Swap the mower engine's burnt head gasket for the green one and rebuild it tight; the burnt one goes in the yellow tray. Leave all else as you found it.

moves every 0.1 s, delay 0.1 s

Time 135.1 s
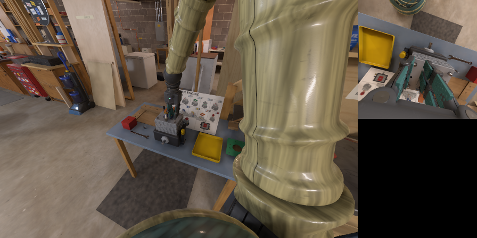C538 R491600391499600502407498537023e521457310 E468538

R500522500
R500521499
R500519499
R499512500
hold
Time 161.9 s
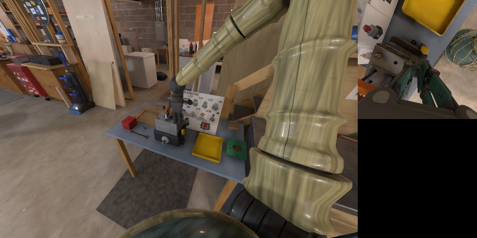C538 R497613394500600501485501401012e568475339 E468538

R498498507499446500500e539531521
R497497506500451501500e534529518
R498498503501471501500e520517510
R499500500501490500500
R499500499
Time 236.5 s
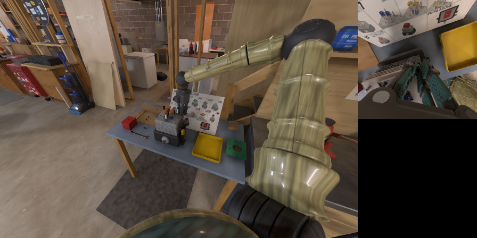C538 R505614417501600501555500416012e597508358 E468538

R500502500
hold
R500502499500503500510
R501502497500522500509
R502501495500542500500e490483493
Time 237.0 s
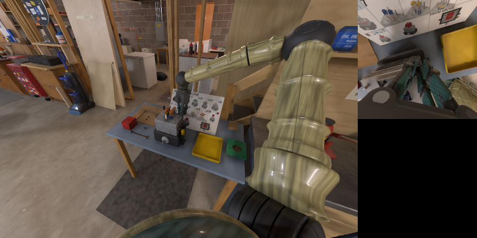C538 R505614417500600501555501416018e598508358 E468538

R501502493500551500500e487479492
R500502493500553500500e482476491
R499502493500554499500e477473490
R497501493500555499500e472472489
R495501494500556500500e467470488
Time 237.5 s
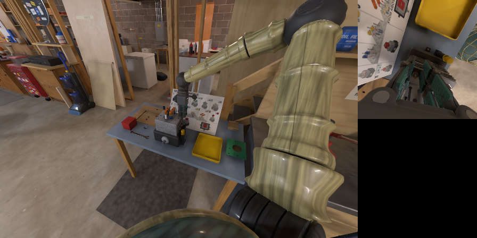C538 R505614414500600500461501408021e590496353 E468538

R494501495500558500500e461470487
R494501495500555500500e460473488
R494501496500546500500e464478489
R496501498500532500488e474486493
Re489495497
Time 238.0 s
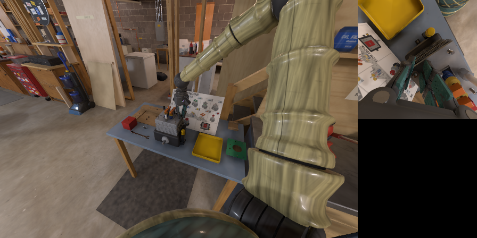C538 R502614411500600500402500480021e570481346 E468538

R501501501500489500500
R504501502500463500500e530518510
R506501503500447500500e542527514
R506501505500443500496e542530515
R504501506500443500500e537531514
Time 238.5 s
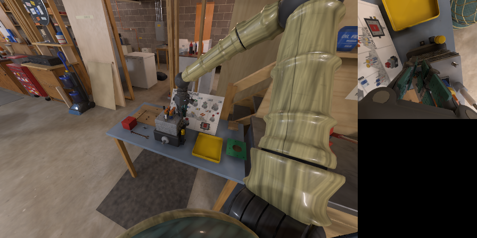C538 R504614412500600501424501435012e578486348 E468538

R503501507500444500500e531531513
R501501507500445500500e527531513
R500501507500445500500e522529512
R498501507500446500500e518527511
R497501506500451500500e514523510
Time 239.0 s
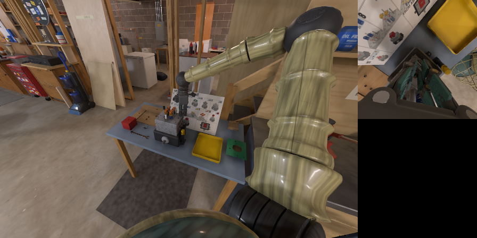C538 R505614416501600500517500401012e594501355 E468538

R497501505501463500510e509516507
R499501500501498500509e502502501
R501501495500534501500
R502502493500550500500
R501501493500553500500e482475490
